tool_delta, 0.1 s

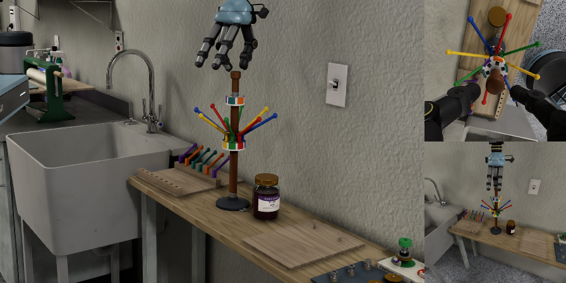R 69 188 1596, 0 100 -1, -69 -1 -72, 39, tips 0 -32 176, 30 114 166, 0 30 178, -30 115 165. Camera 612, 0 25 97, 100 -1 0

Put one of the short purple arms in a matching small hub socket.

R500500500500500500501t500499499i500509493m500500499r500508494
